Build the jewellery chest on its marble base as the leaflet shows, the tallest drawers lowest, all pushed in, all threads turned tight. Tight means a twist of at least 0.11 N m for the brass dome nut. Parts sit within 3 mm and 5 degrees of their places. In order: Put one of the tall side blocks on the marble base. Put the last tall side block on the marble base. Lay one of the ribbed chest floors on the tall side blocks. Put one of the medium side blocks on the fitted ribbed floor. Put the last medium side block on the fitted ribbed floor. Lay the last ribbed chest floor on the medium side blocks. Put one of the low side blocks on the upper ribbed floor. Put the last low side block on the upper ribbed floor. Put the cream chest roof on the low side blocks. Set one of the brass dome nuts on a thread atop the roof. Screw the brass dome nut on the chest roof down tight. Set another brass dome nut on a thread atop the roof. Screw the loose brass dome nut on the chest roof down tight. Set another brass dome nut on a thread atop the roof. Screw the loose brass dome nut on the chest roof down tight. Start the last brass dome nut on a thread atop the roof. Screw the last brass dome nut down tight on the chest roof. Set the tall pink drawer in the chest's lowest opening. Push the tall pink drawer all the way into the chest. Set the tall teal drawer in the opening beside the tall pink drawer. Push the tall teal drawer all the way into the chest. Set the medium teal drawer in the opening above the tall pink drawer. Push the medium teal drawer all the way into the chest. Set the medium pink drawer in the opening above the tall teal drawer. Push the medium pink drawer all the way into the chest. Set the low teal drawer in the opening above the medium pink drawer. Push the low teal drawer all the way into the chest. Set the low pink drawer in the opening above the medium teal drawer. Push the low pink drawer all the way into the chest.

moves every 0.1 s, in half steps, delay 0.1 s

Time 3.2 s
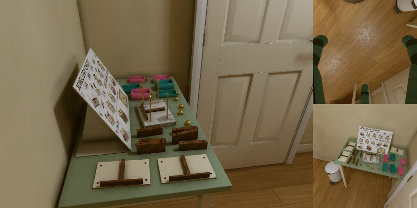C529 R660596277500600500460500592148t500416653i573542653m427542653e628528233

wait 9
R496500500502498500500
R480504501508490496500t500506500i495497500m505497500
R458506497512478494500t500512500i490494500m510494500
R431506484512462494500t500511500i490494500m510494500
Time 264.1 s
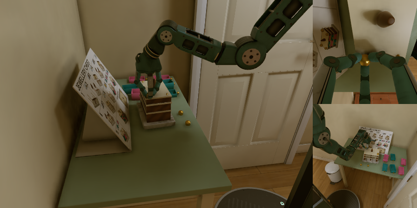C529 R494595441500600500593500463015t500485652i514508652m486508652e574552425

R502498500500506500500t500518490
R500498500500536500500
R498498502500570500500
R498498502500586500500
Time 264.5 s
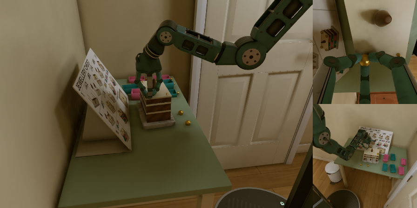C529 R494595441500600500588500453015t500485652i514508652m486508652e574552424

R500498502500590500500
R500498502500590500500
R502498502500590500500
R502498502500590500500
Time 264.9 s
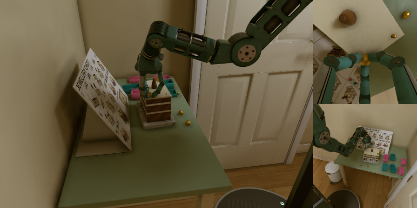C529 R494595440500600499543500410015t500485652i514508652m486508652e567548422

R502498502500592498500
R502498500500590498500
R502500500500584500500
R502500500500554500500
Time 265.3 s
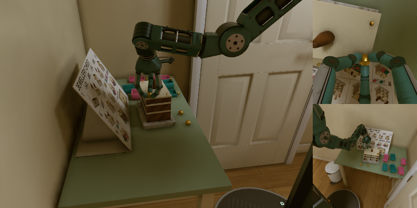C529 R494595441500600500479500402015t500484652i514508652m486508652e557539421

R502498500500522498500
hold
hold
Rt500514493i483490490m517490490
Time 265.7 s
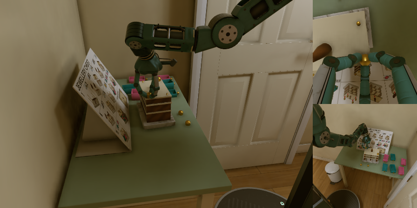C529 R494595441500600500456501410015t500485652i514508652m486508652e552534422

R502496500500494502500t500505498i494496497m506496497
R502494502498454502500t500499500i501500500m499500500
R502492502498412500500t500499500
R502492502500392500500t500499500i501501500m499501500
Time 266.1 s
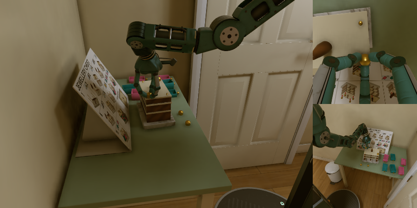C529 R494595441500600500469499405017t500483652i515509652m485508652e555537422

R500496502502388502500t500498499i501501499m499501499
R498500502500388502500t500497499i502501499m498501499
R498502500500388500500
R500504498500388500500
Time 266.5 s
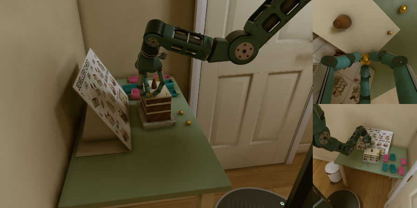C529 R494594441500600499547499412022t500481652i517510652m483510652e567548422

R502504498500396502500t500499501i501501501
R504504500500434502500t500499501m499501501
R502504500t500501501i499500501m501500501
Rt500505500i496498500m503498501
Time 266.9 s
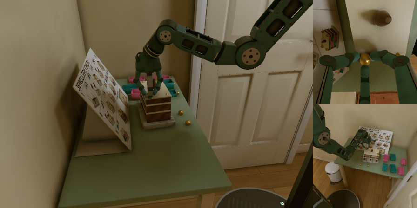C529 R494595441500600500592500462026t500479652i519511652m482510652e574552425

Rm504498500
Rt500505500i496497500m505497500
Rt500500499i498499500m505497500
Rt500504498i494497497m506497497
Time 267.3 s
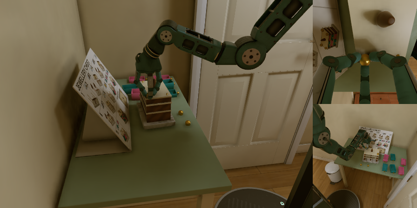C529 R494595441500600500593500463019t500483653i516509653m484509653e574552425

Rt500512494i486492492m514492491
Rt500518491i480488487m520488486
Rt500514493i484491490m516491490
hold
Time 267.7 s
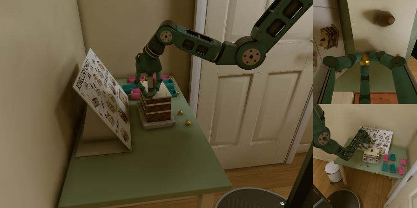C529 R494595440500600500593500463015t500484652i514508652m486508652e574552425

R500498500500506500500i484490490
R500498502500532500500t500514493m517490490
R498498502500562500500t500515492i482489489m518489488
R500498502500580500500t500517491i480488487m520488486
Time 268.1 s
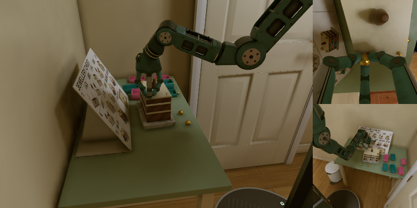C529 R494595440500600499586500449015t500484652i514508652m486508652e574552425

R502500500500578500500t500518491i478487486m522487485
R502500500502550500500
Rt500517491
hold
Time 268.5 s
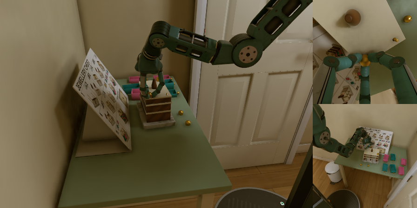C529 R494595441499600500556500417015t500485652i513508651m486508652e569549422

hold
R500500498500522498500
R500500500500542498500
R500500500500550500500
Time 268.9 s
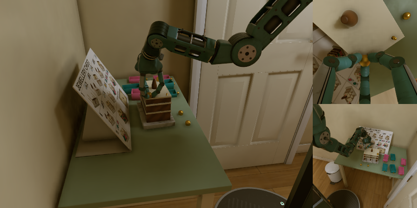C529 R494595441500600500548500412015t500485652i513508651m486508652e568548422

R502500498500548500500
R502500498500532500500
R502500500
Ri481488487m521486485
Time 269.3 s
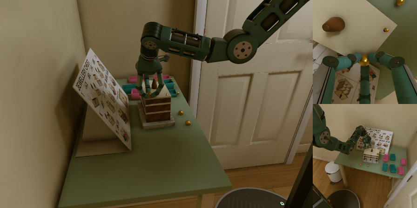C529 R494595440499600500524500403015t500484652i513507651m486508652e564546421

hold
Rt500514493i485491491m516489490
Rt500505498i495497497m506496497
Rt500499500i501500500m499500500
Rt500499500m499501500
Rt500498500i501501500m498501500
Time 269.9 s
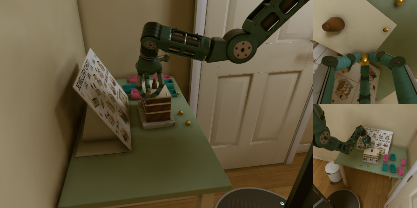C529 R494595440499600500523500403018t500482652i514508652m485509652e564545421

Rt500498500i502501500m498501500
Rt500497500i503502500m497501500
Rt500497500
Rt500497500m498501500
Rt500497500m498501500
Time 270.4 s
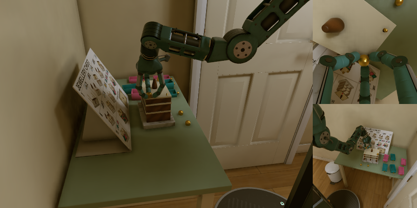C529 R494595441500600500522500402024t500479652i517510652m483510652e564545421

R498496500t500496500i502501500m496502500
R500476500t500494500i504502500m494503500
R508456502t500496500i504503500m496502500
R542460511500496500500t500499501i504502501
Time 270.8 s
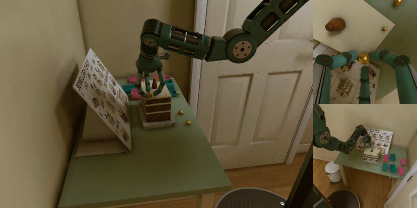C529 R494592441499600500522500402033t500473652i520511652m478513652e564545421

R577478521500494498500
R601496521500494498500
R607510518500494500500
R608518514500494500500
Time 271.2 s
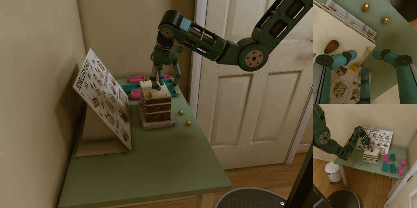C529 R511588444499600500526500403036t500473653i522513653m477513652e575552422

R602522513500492498500
R585534525500490498500
R559550538500486498500
R522568551500486498500
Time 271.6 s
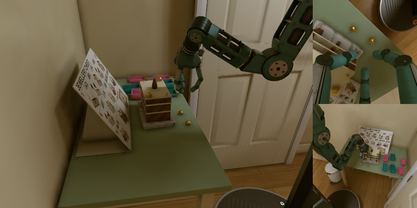C529 R531594449500600500532500405036t500474653i523513653m477513652e595561422

R490580556500490500500
R478586549500494500500
R481582537500496500500
R485564524
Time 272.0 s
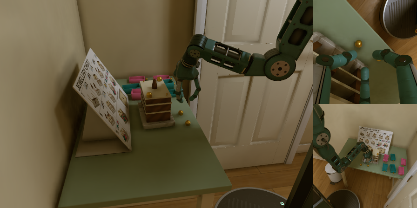C529 R530611459501600499539499408036t500474653i523513653m477513652e600562424

R487542516
R492520508502500502500
hold
hold
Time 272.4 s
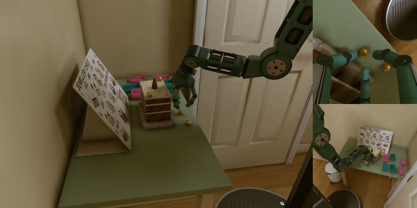C529 R528619462500600500540500408036t500474653i523513653m477513652e597561426

R500500500
R500504500
R500522500
R500542498
R498546498
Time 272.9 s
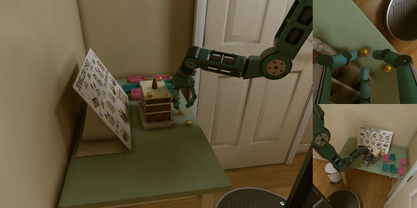C529 R528621462500600500539500408036t500474653i523513653m477513652e597561425

R498540500
R500522500
hold
R500502500
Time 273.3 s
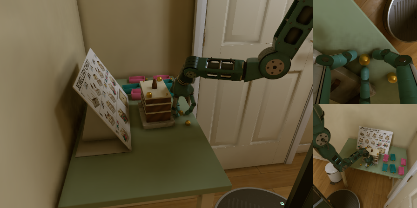C529 R528629462500600500540500408036t500474653i523513653m477513652e597561426

R500502500t500504500i497498500m501499501
Rt500506500i495497500m503498501
hold
Rt500506500i495497500m505497500
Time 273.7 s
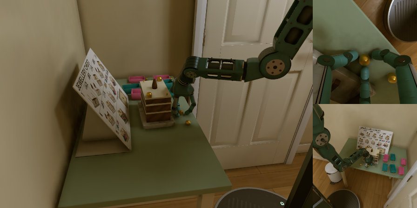C529 R528629462500600500539500408032t500477653i521512653m478513653e597561426

Rt500506500i495497500m505497500
Rt500506500i495497500m505497500
Rt500501500i499500500m505497500
Rm503498499
